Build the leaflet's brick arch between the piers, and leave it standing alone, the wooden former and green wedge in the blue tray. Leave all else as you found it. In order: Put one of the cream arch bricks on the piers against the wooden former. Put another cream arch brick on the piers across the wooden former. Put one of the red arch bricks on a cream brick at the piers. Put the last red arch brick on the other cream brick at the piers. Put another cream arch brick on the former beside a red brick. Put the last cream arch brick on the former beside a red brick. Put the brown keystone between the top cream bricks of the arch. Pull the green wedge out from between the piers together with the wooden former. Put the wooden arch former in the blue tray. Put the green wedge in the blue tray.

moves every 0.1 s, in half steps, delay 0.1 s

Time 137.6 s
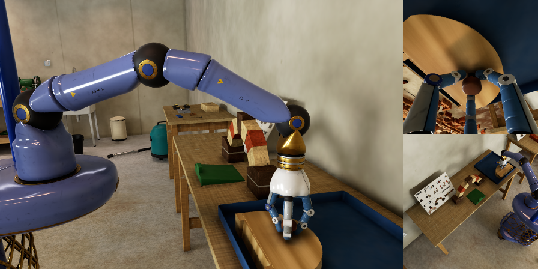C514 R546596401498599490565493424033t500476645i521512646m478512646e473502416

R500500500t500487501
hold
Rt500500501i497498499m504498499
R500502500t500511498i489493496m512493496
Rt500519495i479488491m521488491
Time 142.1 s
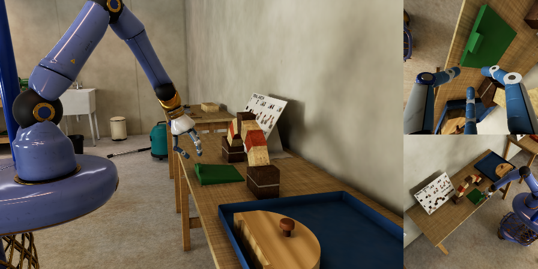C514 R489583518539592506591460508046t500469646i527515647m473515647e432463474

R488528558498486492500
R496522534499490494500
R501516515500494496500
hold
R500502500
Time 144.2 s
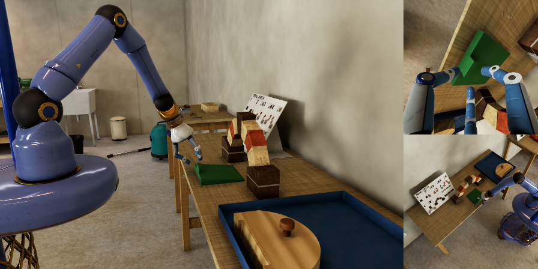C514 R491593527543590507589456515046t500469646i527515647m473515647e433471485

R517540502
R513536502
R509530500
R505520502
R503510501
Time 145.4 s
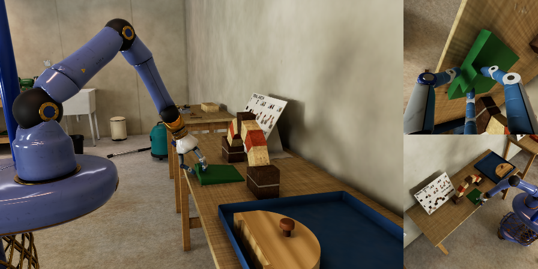C514 R494603527543590507589456515039t500473646i524514647m476514647e436479490

Rt500505500i495497500m504497500
R500500500t500505500i495497500m505497500
Rt500505500i495497499m505497499
Rt500505500i494497499m505496499
Rt500499500i495496499m505496499
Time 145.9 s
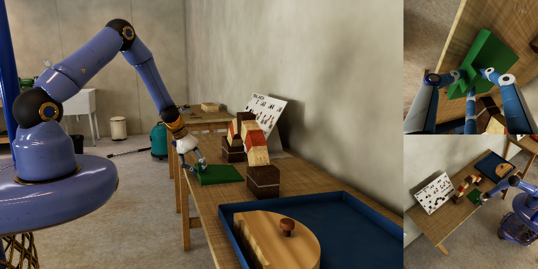C514 R494603527543590507589456515027t500479647i518512647m482512647e436479490

Rt500499500i495496500
Ri495496500m505496500
Ri495496500m504496500
Ri494495499m505496500
Ri494495499m506495499
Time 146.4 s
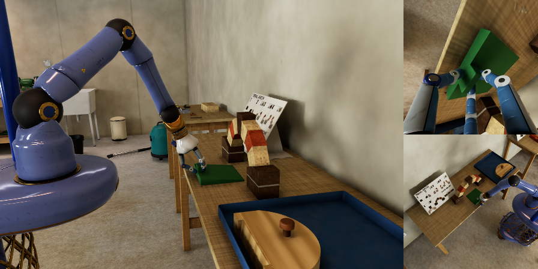C514 R494603527543590507589456515021t500477647i513509648m486510648e436479490

Ri493494499m506495499
Ri498497498m506495498
hold
Rt500510496i488491492m511491493
Rt500519491i477485484m521486484
Rt500526486i470481476m528481476
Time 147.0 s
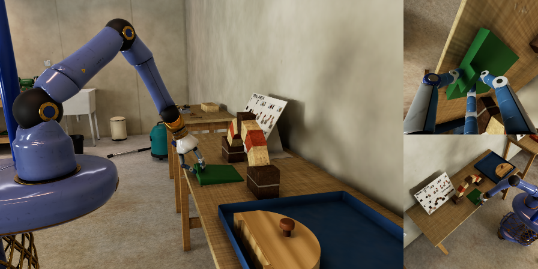C514 R494603527543590507589456515013t500477647i507507646m493507647e436479490

Ri475481478m525482478
Rt500525487i475482478
hold
hold
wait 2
R503496501
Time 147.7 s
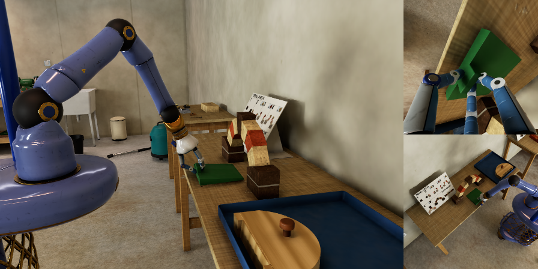C514 R494603527543590507589457515010t500478646i504506645m494506645e436479490

hold
hold
hold
R495492498
R489484497
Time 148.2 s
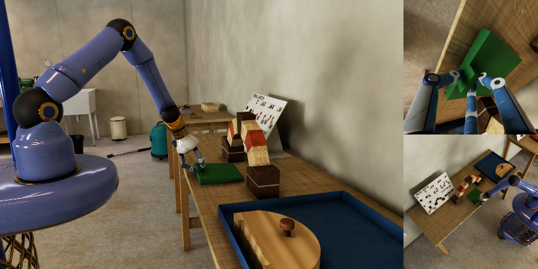C514 R494602527543590507589457515010t500478646i504506645m494506645e436478490

R483472493
R475460486
R468448470500502500500
R465440451
R466438432500504500500
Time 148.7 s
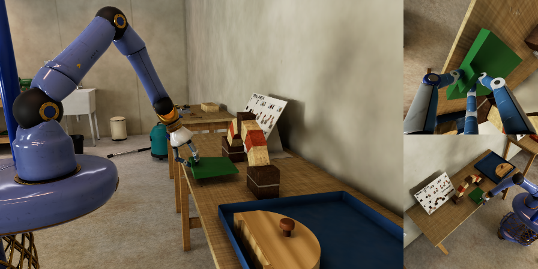C514 R487591521543590507589457514009t500478646i504506645m494506645e429467483

R466440420498504501500
R473450428498504501500
R479462443
R481468451
R482466449498502501500
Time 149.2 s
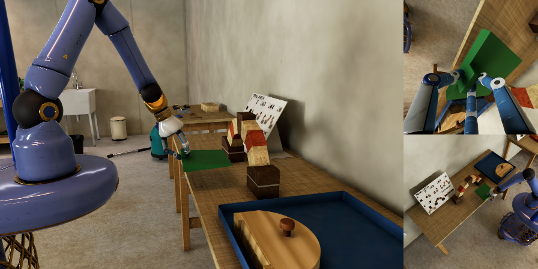C514 R480579503542590506590457512009t500478646i504506645m494506645e421455469

R487458434498504501500
R493452420500504500500
R513456414500504500500
R536464415498504501500
R559472419498506501500
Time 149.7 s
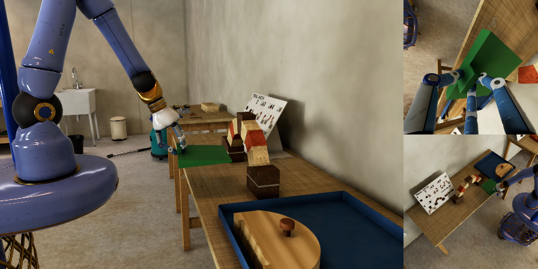C514 R482569483542591505590458509009t500478646i504506645m494506645e416447451

R572474418
R579476419500504500500
R579480419500504500500
R583488426499504498500
R587496433499504498500
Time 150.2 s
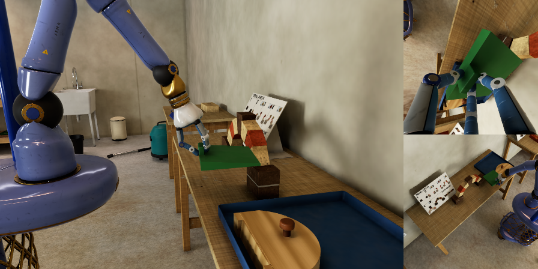C514 R503564462541591503591459505009t500478646i504506645m494506645e424448441

R593508441499504498500
R597518448499504498500
R600524453499504498500
R597526457499504498500
R581522466
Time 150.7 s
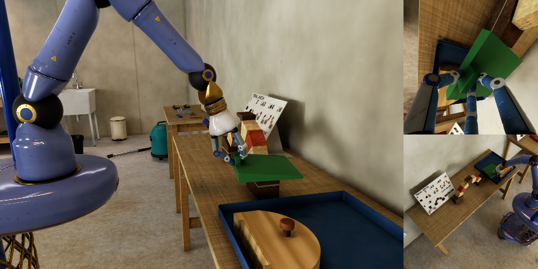C514 R529569448539592501592461502009t500478646i504506645m494506645e444459434

R564516475501502497500
R552512479e535532481
R554514478498502496500e536536483
R573520470499504498500e547550482
R590524461
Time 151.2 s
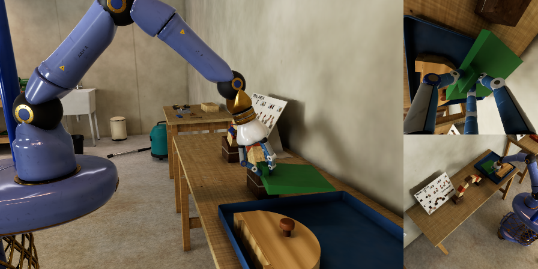C514 R547574441539592500592461500009t500478646i504506645m494506645e457470429

R595530458501504497500
R587532463
R566532471498504496500
R547530482
R525524491
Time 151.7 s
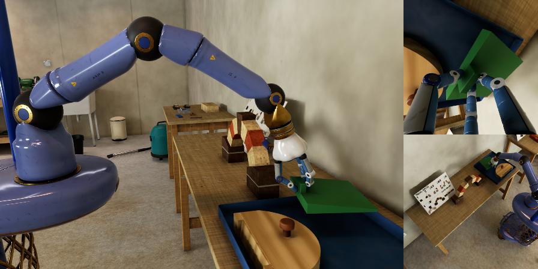C514 R567583432538592499592462497009t500478646i504506645m494506645e470490425

R510516497
R503506501499502498500
hold
R498496501
hold
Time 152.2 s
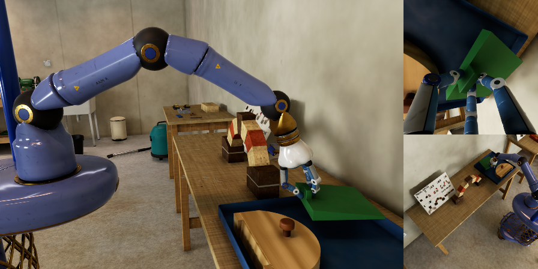C514 R568586431539592498592461496009t500478646i504506645m494506645e471492426

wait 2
R500498500501500497500
hold
R500502500500498500500
R500508500
R502518499501498502500
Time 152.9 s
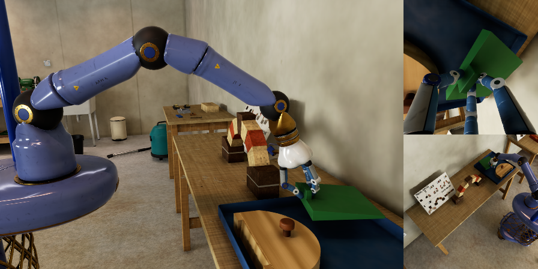C514 R568586431539592499592461497009t500478646i504506645m494506645e471493425

R504528498501496502500
R504532498
R501530497502498499500
R500526500
R498526501
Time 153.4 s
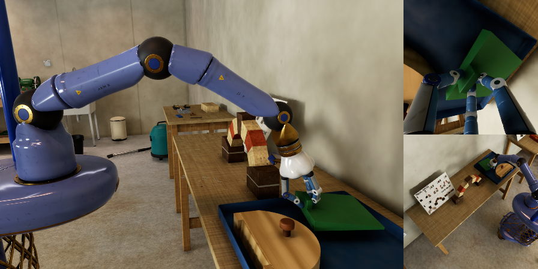C514 R569594431537593500593463498009t500478646i504506645m494506645e474499424

R498518501
R500510500
R499502498500500500500
hold
hold
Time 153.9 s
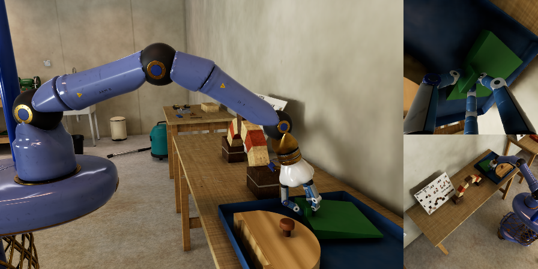C514 R569598431537593501593463498009t500478646i504506645m494506645e474501424

hold
R500498500
R500502500
R500506500
R500508500
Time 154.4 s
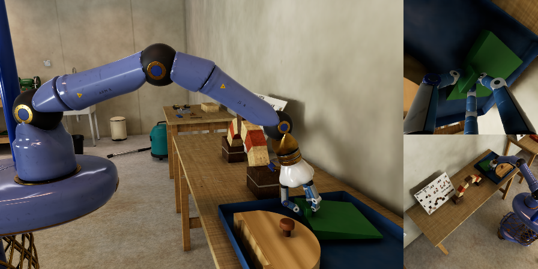C514 R569599431537593501593463498009t500478646i504506645m494506645e475502424

R500508500
R500508500
R500508500
R498508501
R497508499
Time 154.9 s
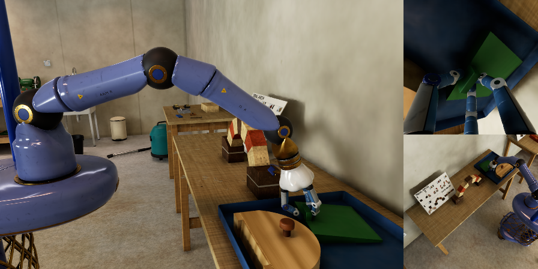C514 R569602431537593501593463498009t500478646i504506645m494506645e475504424

R500496500t500524488
R500496500
hold
hold
hold
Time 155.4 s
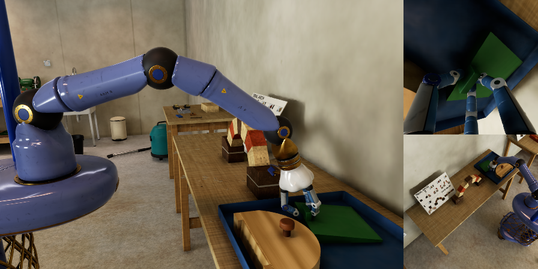C514 R569602431537593501593463498009t500478646i504506645m494506645e475504424

hold
R500498500500500500500i476483479m524484479
Rt500518492i485488487m516488487
Rt500506498i503498497m499498497
Rt500498500i516505501m486506501
Rt500497500i518506501m484506501
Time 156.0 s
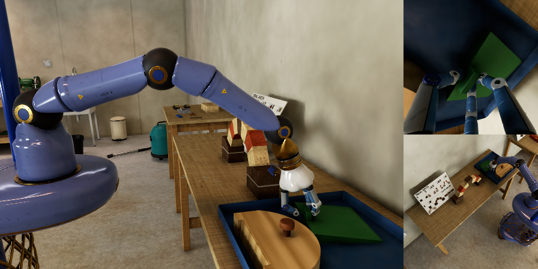C514 R569602431536593501593464498012t500478646i506508645m493508645e475504424

Rt500497500i518506502m484506502
Rt500498500i510504501m492503501
Rt500499500i502501500m498501500
Ri498499500
Rt500501500
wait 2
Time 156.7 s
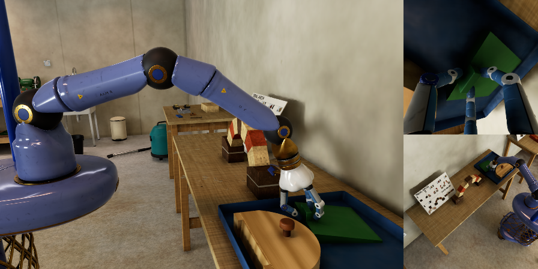C514 R569602431537593501593463498035t500475646i522513646m477513646e475504424

hold
hold
hold
R497502499
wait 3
R500492500t500494500i505503500m496502500
R497484499
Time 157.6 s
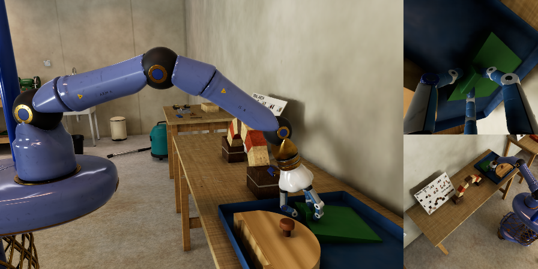C514 R569602431537593501593463498037t500474646i523513646m477513646e475503424

R494470501
R491456500
R487438500
R480424501t500497500i503502500m497502500
R476410502t500491500i507504500m492505500
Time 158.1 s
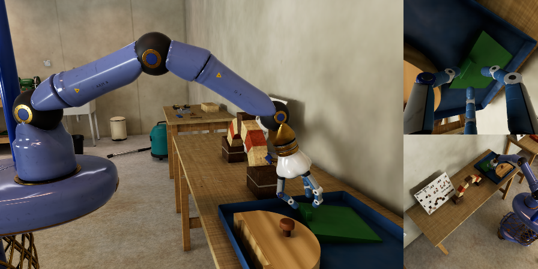C514 R566588431537593500593463498047t500469646i527516646m473515646e471492424

R473404501t500486500i512507500m488507500
R473408501t500486500i513507500m487508500
R476422502m491505500
R483446502i505503500
R491468500t500498500
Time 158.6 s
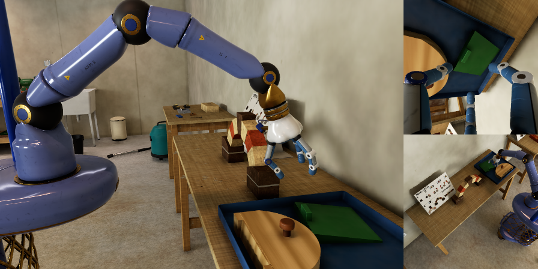C514 R559566432537593500593463498079t500452646i541524646m459524647e461477424

R497486499
hold
hold
hold
hold
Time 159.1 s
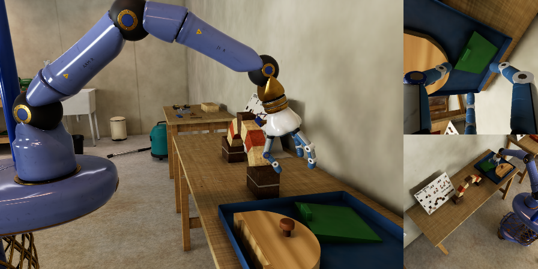C514 R559565431537593501593463498080t500451646i542524646m458524647e461476424

hold
hold
hold
hold
hold
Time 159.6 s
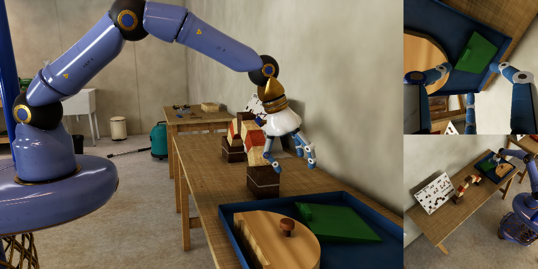C514 R559565431537593501593463498080t500451646i542524646m458524647e461476424

done
